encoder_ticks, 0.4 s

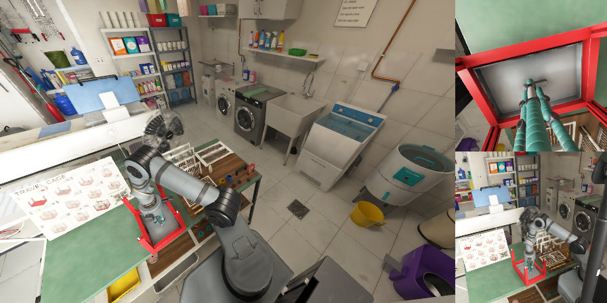R joints 11 -43 60 101 -4 20 -96, 539 174 34, 2 2 -100, 84 54 3, 20. Torso joints 888. Base. Camera 6 117 889, 59 -47 -66, -62 -78 0
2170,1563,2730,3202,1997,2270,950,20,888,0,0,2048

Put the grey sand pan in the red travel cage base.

2161,1575,2739,3180,1994,2294,943,0,888,0,0,2048
